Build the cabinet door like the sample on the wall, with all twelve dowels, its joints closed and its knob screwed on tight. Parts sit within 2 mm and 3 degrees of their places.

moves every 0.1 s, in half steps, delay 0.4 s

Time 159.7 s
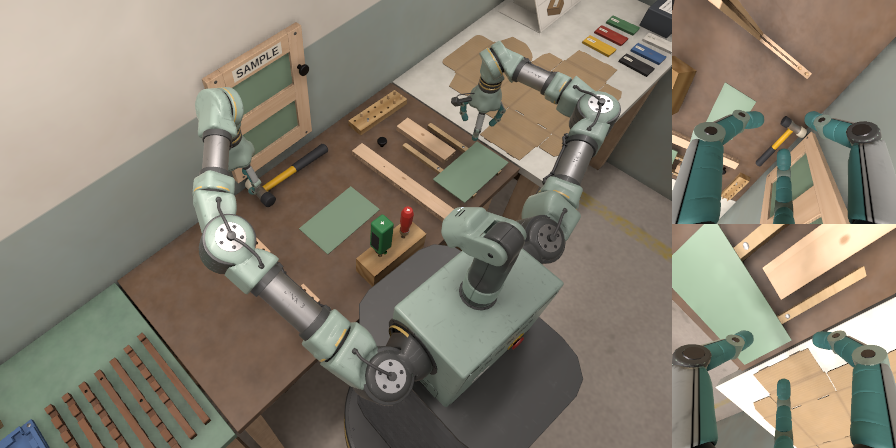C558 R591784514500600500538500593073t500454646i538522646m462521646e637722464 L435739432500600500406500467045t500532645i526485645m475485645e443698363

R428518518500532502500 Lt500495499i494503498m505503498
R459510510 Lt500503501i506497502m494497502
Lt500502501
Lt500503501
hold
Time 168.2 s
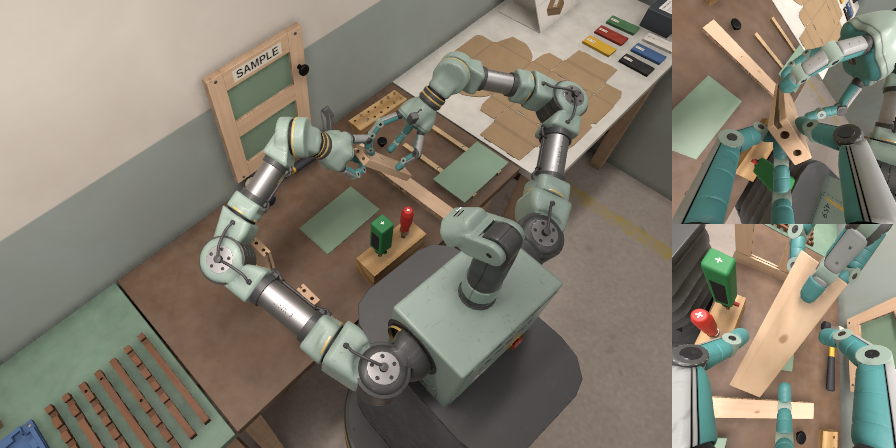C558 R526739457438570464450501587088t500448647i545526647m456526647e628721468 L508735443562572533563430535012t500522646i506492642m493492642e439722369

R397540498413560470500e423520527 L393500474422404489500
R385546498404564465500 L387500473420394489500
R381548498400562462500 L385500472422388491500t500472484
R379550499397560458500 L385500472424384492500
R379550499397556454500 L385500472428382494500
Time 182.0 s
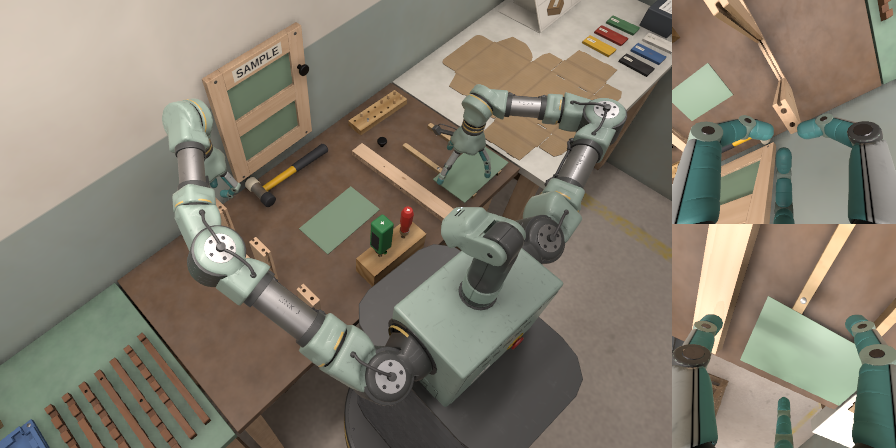C558 R584794482497600497574504568142t500418647i571541646m429541646e650727456 L421739423500600499428500431027t500523633i518490633m482489633e439698357

hold
hold
Li501500500
hold
hold
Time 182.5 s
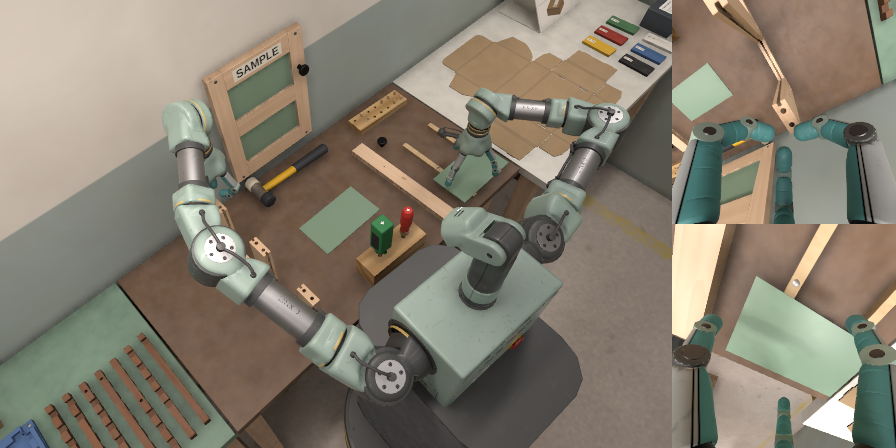C558 R586794483499600499573502568142t500418647i571541646m429541646e651728456 L421739423500600499428500431025t500521633i518490633m482489633e439698357

hold
hold
R503496495 L499500494
R505494495
hold
L499498496
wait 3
R498518498
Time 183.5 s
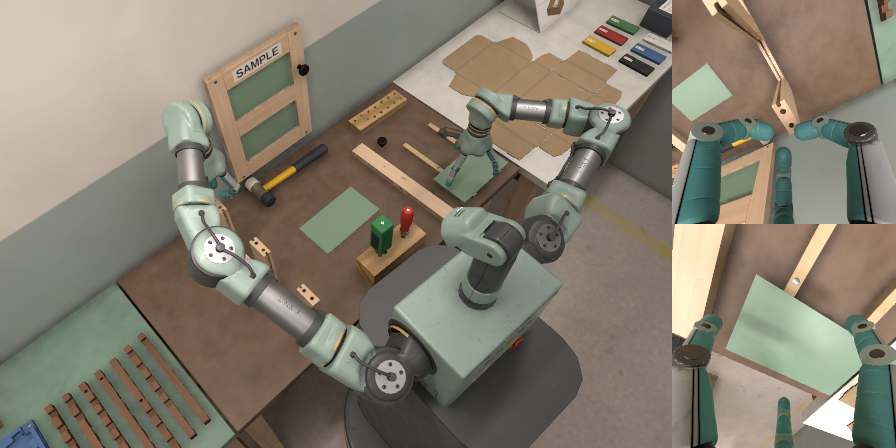C558 R586794482499600499573502568142t500418647i571541646m429541646e652729455 L421739423500600499428500431026t500521633i518490633m482489633e439698357

R497538496
R497550496502500500500
R500550498
R500542498
R499534496t500504500i496498500m505498500
R499522496t500505500i495497500m505497500
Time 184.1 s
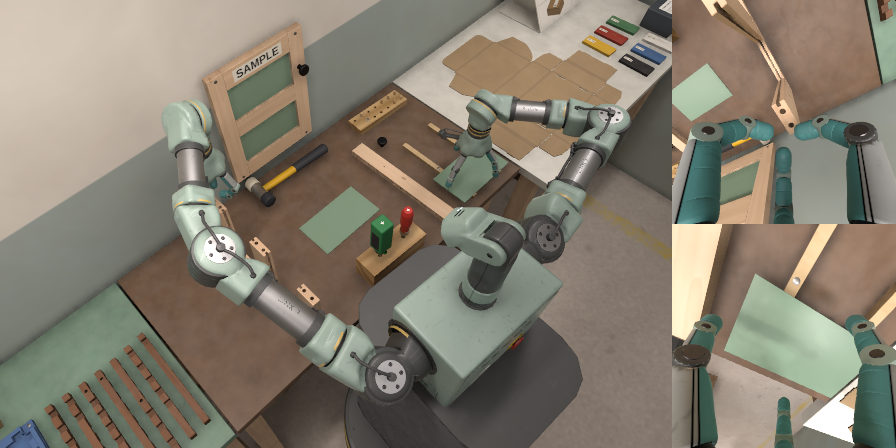C558 R586797482499600499573502568142t500418647i571541646m429541646e651729456 L421739423500600499428500431026t500521633i518490633m482489633e439698357

Rm505497500
Rt500503500
Rt500505502i492495503m509495503
Rt500511504i483490505m517490505
R500492498t500517504i476486505m524487505 L503496495502502500500
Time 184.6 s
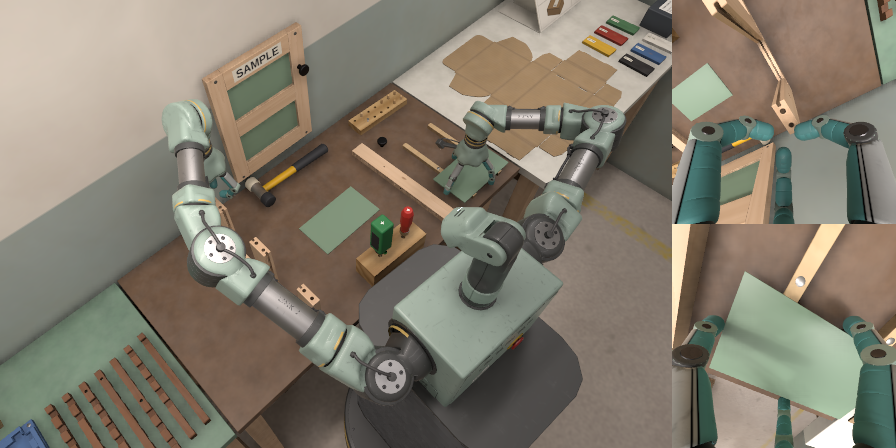C558 R586805482499600499573501568140t500422647i567539646m433539646e650731457 L421739423500600499428500431026t500521633i518490633m482489633e439698357

R500472498 L520486495506522499500
R497448496i477489504m523489504 L539472492510546497500
R487426492t500512502i476491503m524490503 L565452489516576496500
R478418485500502500500i475491503 L587438484522600497500e488484457
R467426480492520501500m525491504 L600428482528616500500
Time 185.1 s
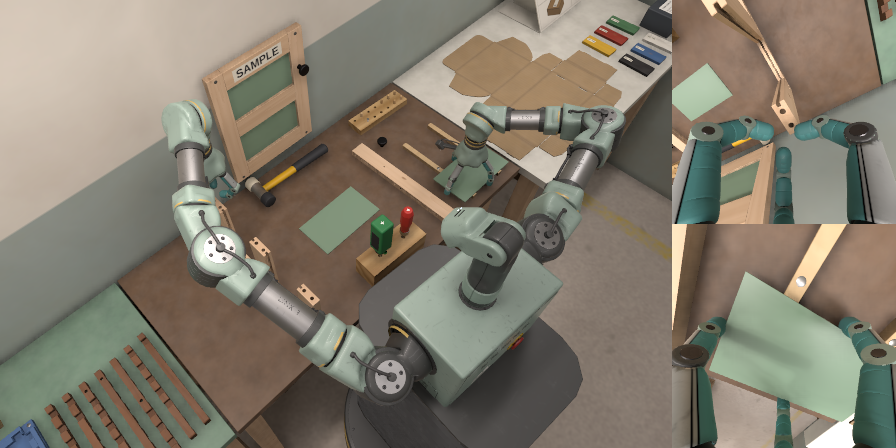C558 R586805482499600499573501568133t500426648i565536648m435536647e650731456 L421739423500600500427500431026t500521633i518490633m482489633e439698357

R460438477484544502500 L609424483531624504500
R442438472476566503500i474492504e455464526 L611422485534626509500
R422432462470582502500e444460532 L611422485534626513500
R403422457466590501500t500510502m526491504 L611422485537626517500
R394416450463596497500 L611422483539626521500
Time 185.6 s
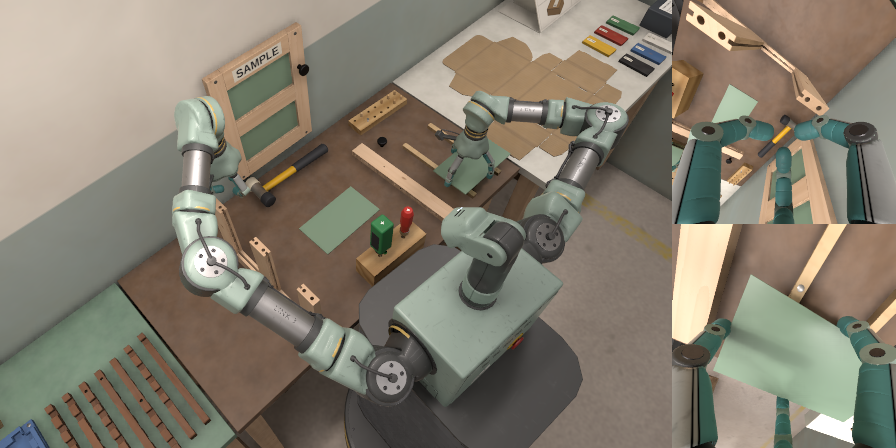C558 R582792481498600498576503565131t500428649i565535648m435536647e649727457 L436729422504599511402506483026t500521633i518490633m482489633e437694348

R390414447458596492500i474492503m527492503 L611422483540624525500
R389412445456596488500 L613422482543624530500
R390412447455596482500 L613422482545620534500
R390412447453594478500t500509501i474493503m526493503 L611422483546618538500
R390412447452592474500 L605428483546610540500
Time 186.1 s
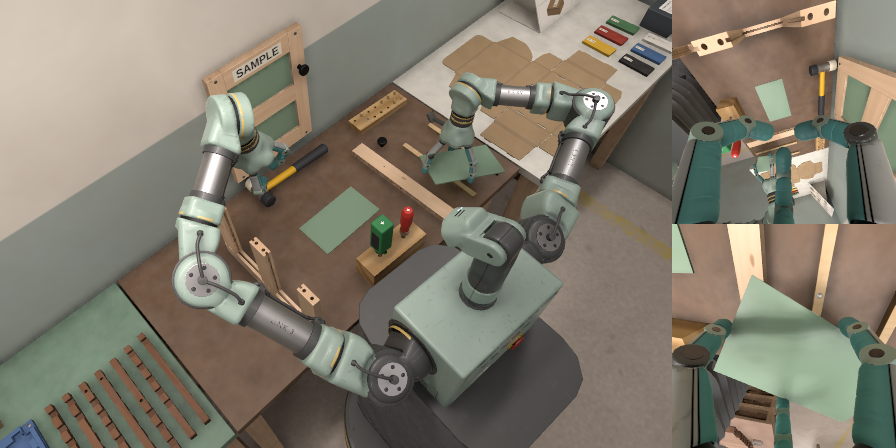C558 R566779473491597479599512511131t500429649i565536648m435536648e636720464 L458714420511595529424490564026t500521633i518490633m482489633e437689342

R389412445449590471500e412472520 L597434484542600539500
R389412445449588467500e409472517 L577446487535580533500
R389414445446586463500t500507501i473493503e411472512 L555460490526558525500
R390414447446584459500m526493503 L533476493516534514500
R390414447443580455500i473494503 L518486496509516507500
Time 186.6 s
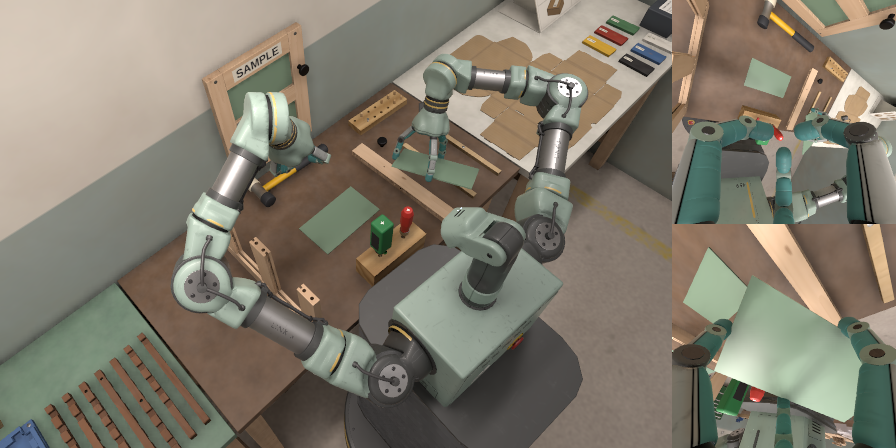C558 R543762462483589458585492448131t500429649i565537648m435537647e620714469 L480699418518588545498455589026t500521633i518490633m482489633e440684340

R390414447443576451500
R391414445440572450500m527493503
R396418446442568447500t500506501 L499498496
R402424451444560449500m527494503
R422438460454548458500i473494503
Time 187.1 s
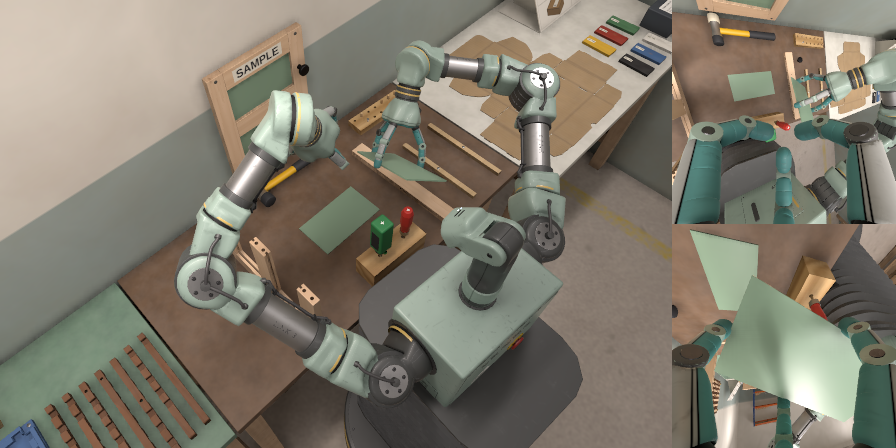C558 R519743450475574438532446422131t500429649i565537648m435537647e602709471 L489693417522584551532445577026t500521633i518490633m482489633e441682341

R441452470465534468500
R467470480479520481500t500505501
Rm528494503
Ri472495503
hold
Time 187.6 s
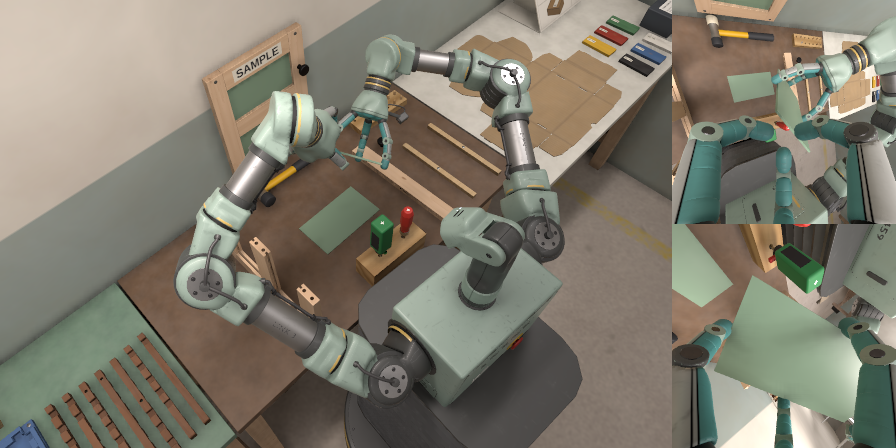C558 R502730442470560426486420441131t500429649i565537648m435537647e587705470 L489693417522583551532445577026t500521633i518490633m482489633e441682341

hold
Rt500504501m528495503
hold
hold
hold
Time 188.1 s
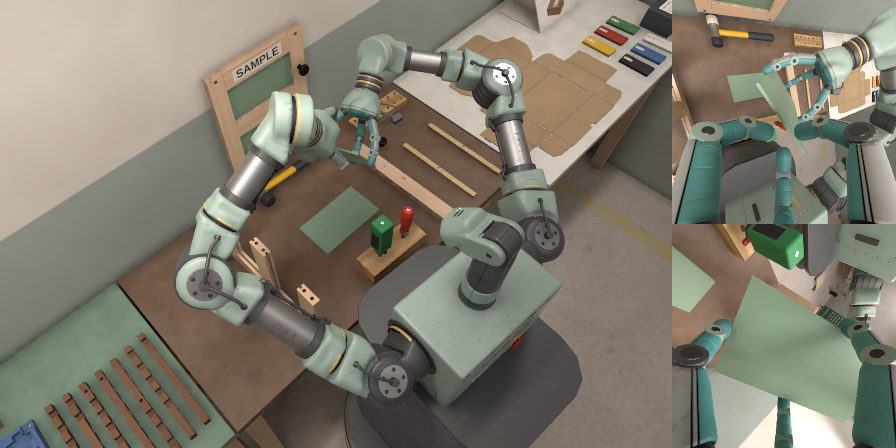C558 R499727440469557424477418448132t500429649i565538648m435537647e585705469 L489693417522583551532445577026t500521633i518490633m482489633e441682341

hold
hold
R502498498 L504496497
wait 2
L505516507
Rm529495503 L508532517502500498500
L511546523
R502498498t500504501 L511546523
L511540521
L510532517
L508520511
hold
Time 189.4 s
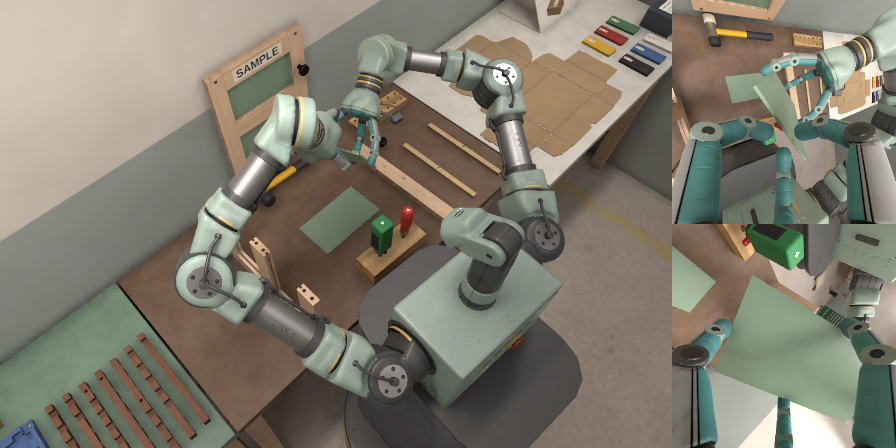C558 R499727440469557424477418448132t500429649i565538648m435537647e585705469 L490699421522583551532444577026t500521633i518490633m482489633e440686344

hold
Lt500495500i496502500m504502500
Lm504503500
Lt500495500i496502500m504503500
Lt500496500i496503500m504503500
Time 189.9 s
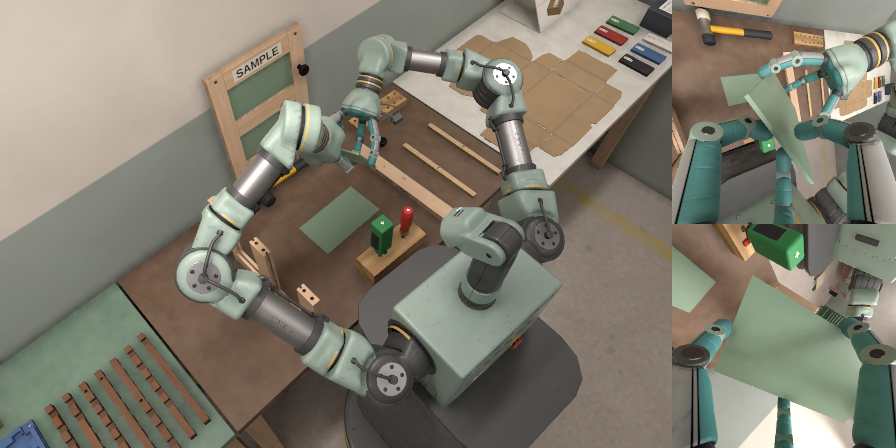C558 R499727440469557424477418448132t500429649i565538648m435537647e585705469 L492703423522583551532444577026t500521633i518490633m482489633e439688346

Lt500496500i496503500m504503500
Lt500496500i496503500m505503500
Lt500496500i495502500m505503500
Lt500495500i495502500m505503500
Lt500500499i495503499m500500499
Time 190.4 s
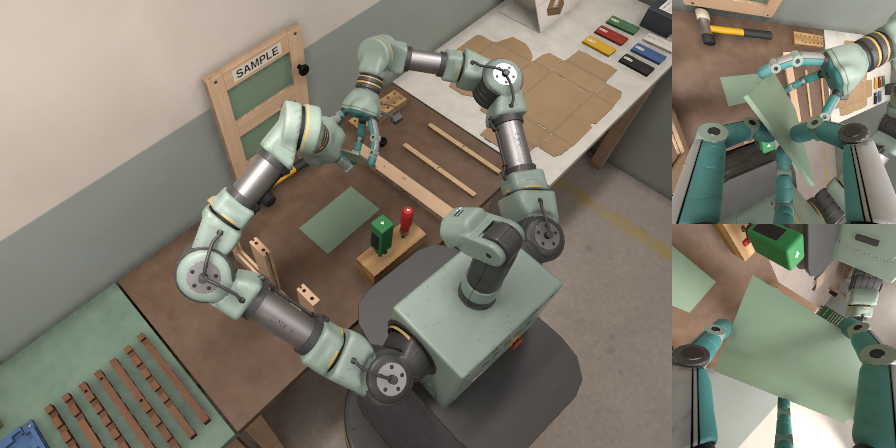C558 R499727440469557424477418448132t500429649i565538648m435537647e585705469 L492703423522583551532444577014t500515633i513492633m487493633e439688346

Lt500501499i495503499
Lt500498498i499502498m502502498
Rt500503501 Lt500491496i493505494m510506494
Lt500486492i487509487m516510488
Lt500484488i482511482m518512483
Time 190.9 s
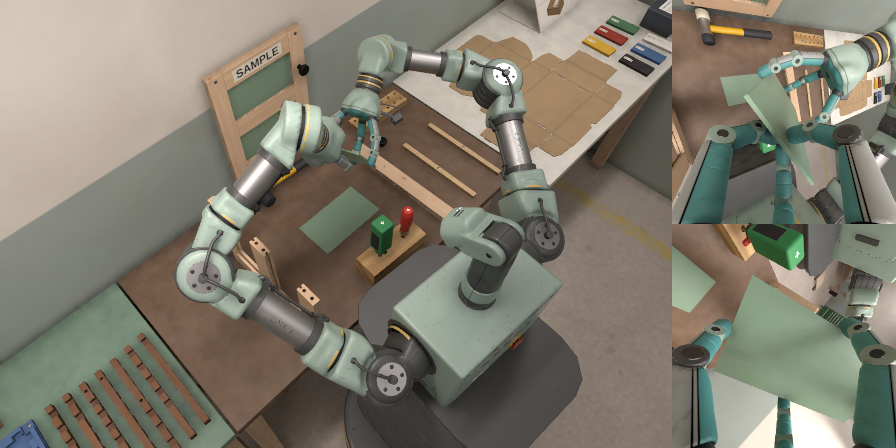C558 R499727440469557424477418448132t500429649i565538647m435538647e585705469 L492703423522583551532444577005t500513633i507495633m491494633e439688346

Li483511483
hold
Lm517512484
Lt500485489
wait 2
Rt500502500i486496503m514496503
Rt500501500i500500501m500500501
Rt500498500i501501500m499501500
Rt500497500i502502500m498502500
Rt500496500i502502500m498502500
Rt500496500
Rt500497500
Rt500496499i501500500m499500500
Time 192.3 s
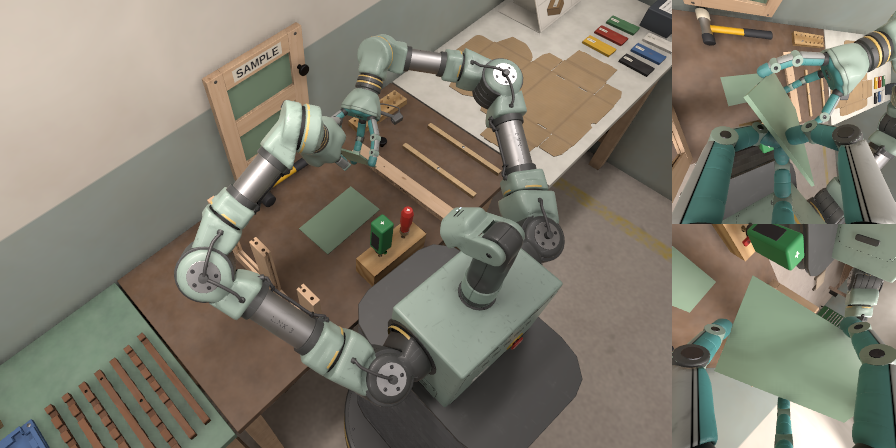C558 R499727440469557424477418448136t500427649i567538647m433538647e585705469 L492703423522583551532444577001t500510633i506495632m495495632e439688346

R505494505t500496499
R511486521t500497499i502501500m499501500
R520478540t500498499
R528470559t500499499
R529470563i500500499 L494492489497490494500
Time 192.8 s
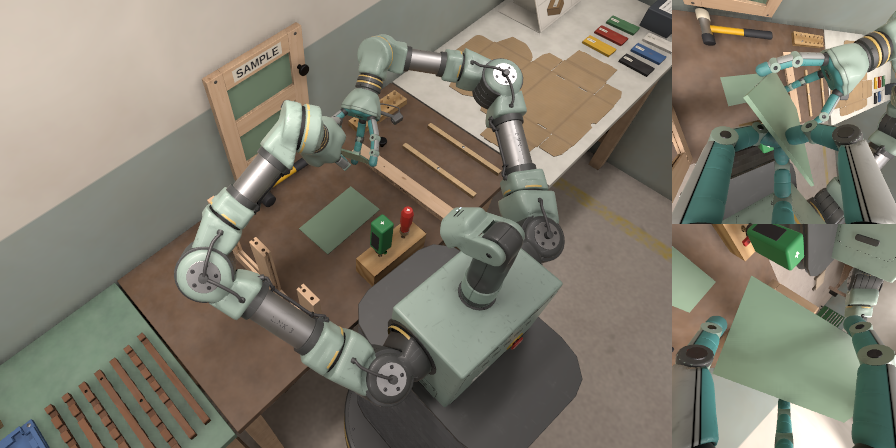C558 R499727441469557424477418448142t500421648i570540647m430540647e585705469 L492703423522583551532444577001t500510633i506495632m495495632e439688346

R526474555 L484482474492474483500
R517480538 L469470454483452468500
L455460436476434455500
R505492505 L445456423470420448500
L440458416468414444500
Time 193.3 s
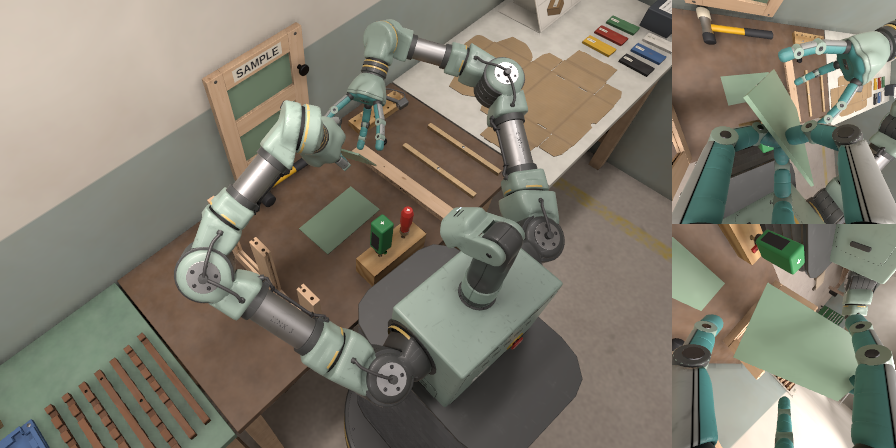C558 R503723451468557424477418448142t500418647i571541647m429541647e586704469 L491703422522583551527445579001t500510633i506495632m495495632e439688345

L437462414466412444500
L437468412466410444500
L437474412464410444500
L437482410464410446500
L437490410462410447500
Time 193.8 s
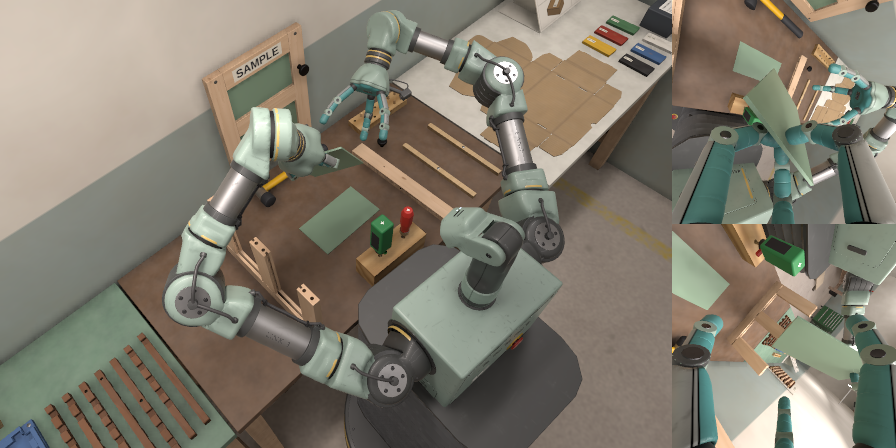C558 R504721454469557424477418448142t500418647i571541646m429541647e585703469 L481695408526584548466462586001t500510633i506495632m495495632e435687333

L435494408463408449500
L435500408461408449500
L435506410461408449500
L437512410459408449500
L437518412459408451500
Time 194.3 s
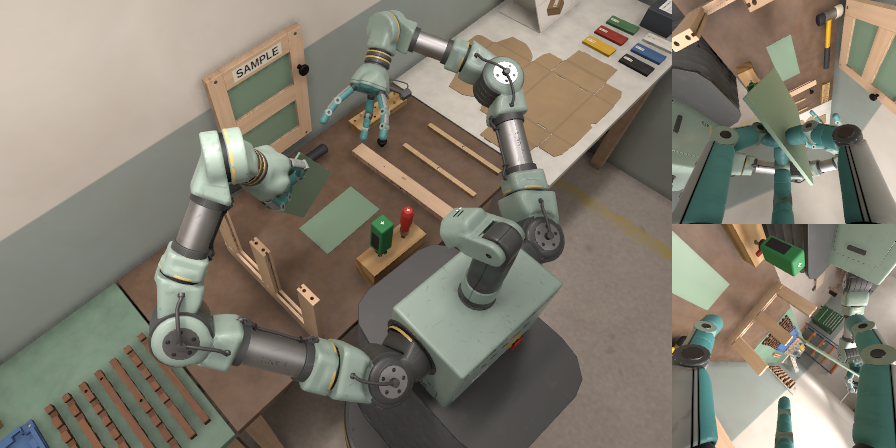C558 R504721454469557424477418448142t500418647i571541646m429541647e585703469 L468692391529585544414503551001t500510633i506495632m495495632e432690317

L439522414457410453500
L440526416457412455500
L449528424462420461500
L459528441469434468500
L474530459479454479500
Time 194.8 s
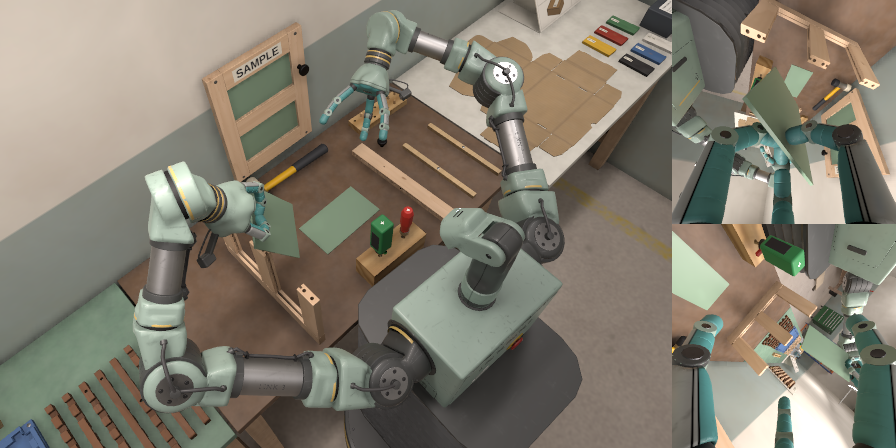C558 R504721454469557424477418448142t500418647i571541646m429541647e585703469 L455695373532586539410540486001t500510633i506495632m495495632e430695302

L486536476486474488500
L494534487
L499522494
hold
hold
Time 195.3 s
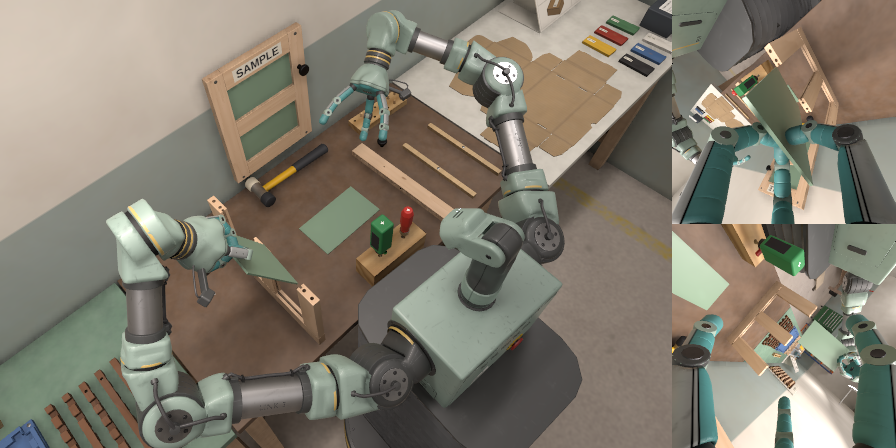C558 R504721454469557424477418448142t500418647i571541646m429541647e585703469 L446701362535586537435550443001t500510633i506495632m495495632e429702292

L504498499
hold
hold
hold
hold
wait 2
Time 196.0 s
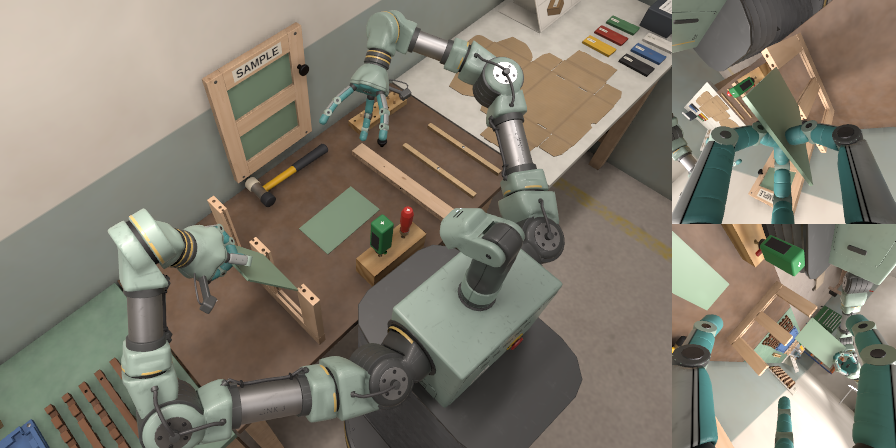C558 R504721454469557424477418448142t500418647i571541646m429541647e585703469 L446705361535587536436550442001t500510633i506495632m495495632e429704291

hold
hold
hold
R504498499 L504496501
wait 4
L504500499504500497500
L502504500507498495500
L502506500509498493500
R504498497 L502506500507498493500
L504504499505500495500
hold
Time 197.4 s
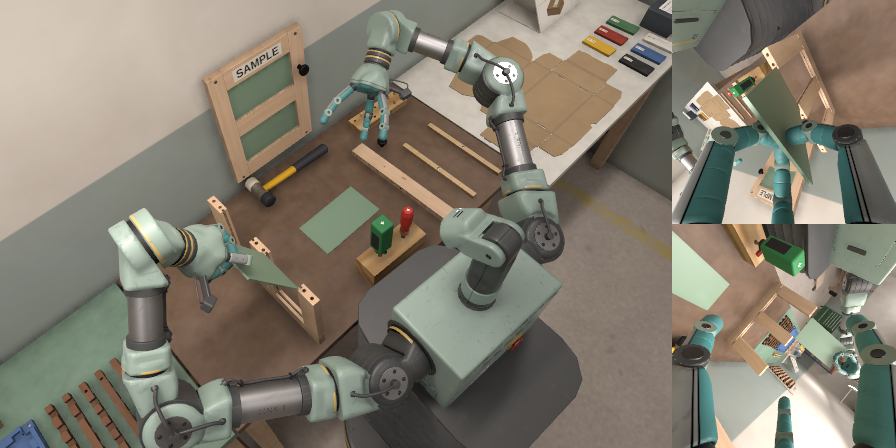C558 R504721454469557424477418448142t500418647i571541646m429541647e585703469 L446705362536585538437552442001t500510633i506495632m495495632e428705291

L504498499
hold
hold
hold
hold
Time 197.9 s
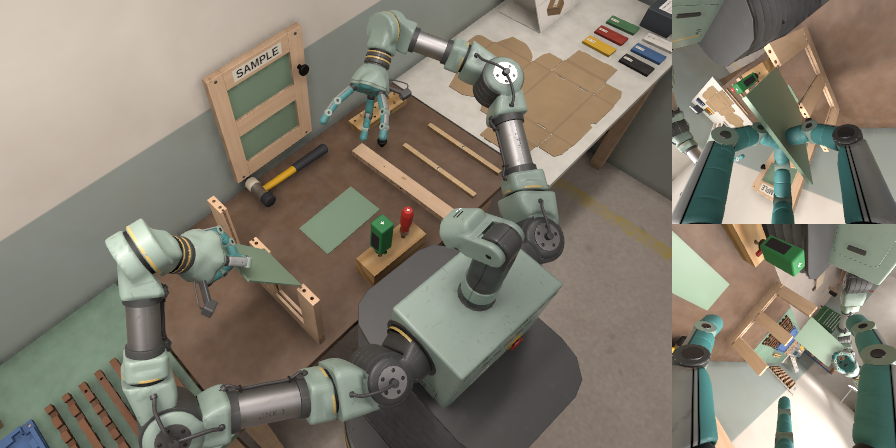C558 R504721454469557424477418448142t500418647i571541646m429541647e585703469 L446706362538583540439555444001t500510633i506495632m495495632e428707289

hold
hold
L502502500
L502508500
L502512498
L502512498
hold
L504504499
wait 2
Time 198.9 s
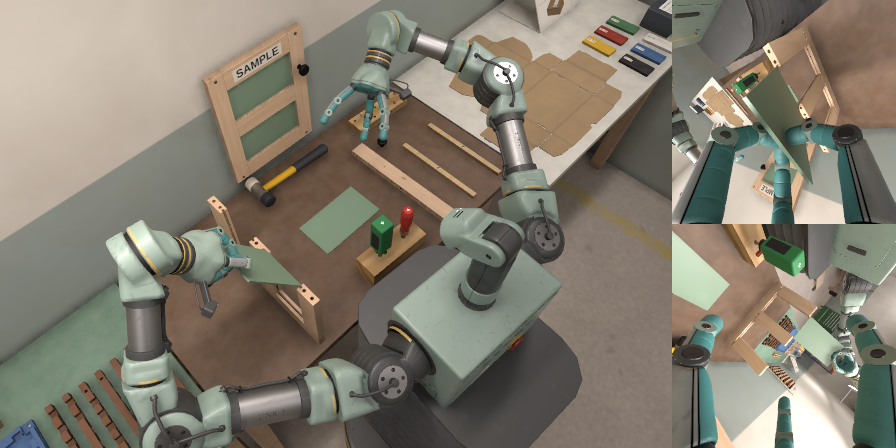C558 R504721454469557424477418448142t500418647i571541646m429541647e585703469 L446708362538583540438555444001t500510633i506495632m495495632e428708289

hold
hold
hold
hold
hold
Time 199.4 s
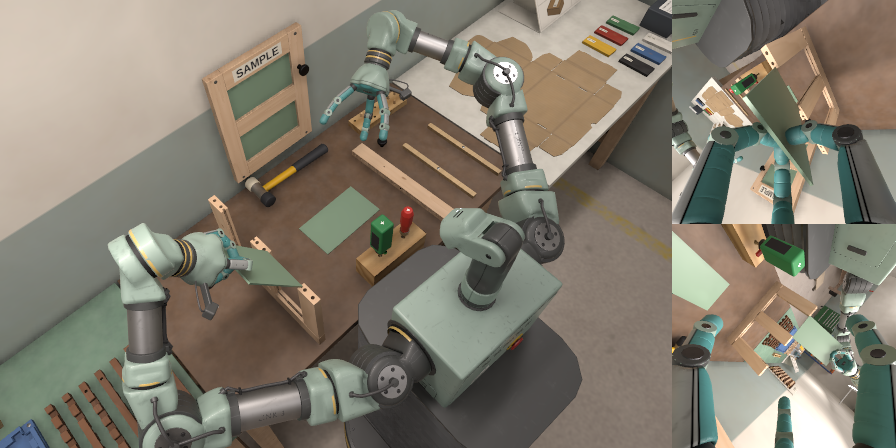C558 R504721454469557424477418448142t500418647i571541646m429541647e585703469 L446709362538583540439555444001t500510633i506495632m495495632e428709288

L514490510493500507500
L525484521486500514500
L537478531479500521500
L543476536475500526500
L546476538475500526500
L548480538475498526500
L548482538475498526500
L546486538476498528500
L546488540478500527500
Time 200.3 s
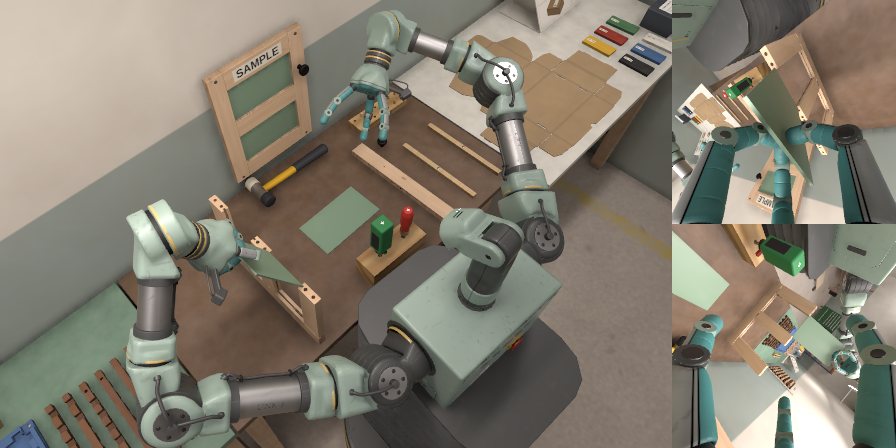C558 R504721454469557424477418448142t500418647i571541646m429541647e585703469 L450706366529591531433542439001t500510633i506495632m495495632e429699298

L546490538477500525500
L543494534479500523500
L536494529483498521500
L525496519
L513496508495500507500
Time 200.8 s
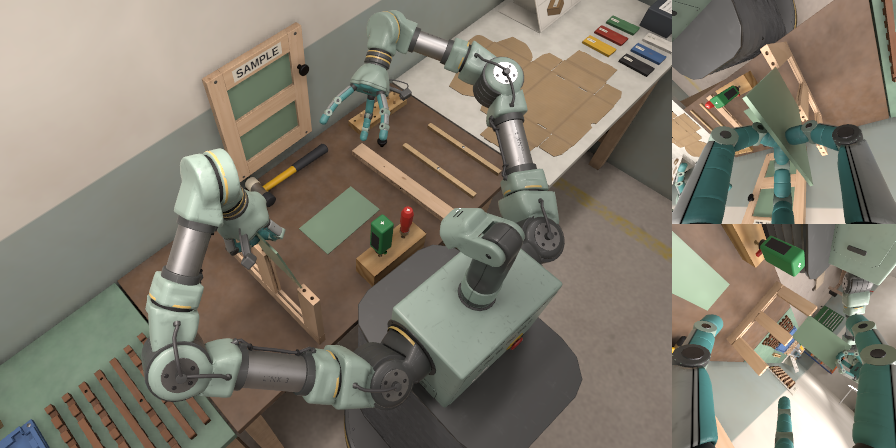C558 R505721454469557424477418448142t500418647i571541646m429541647e585703469 L459704374510599513428516433001t500510633i506495632m495494632e435685312

L506498501
hold
L502498498500500500500
hold
hold
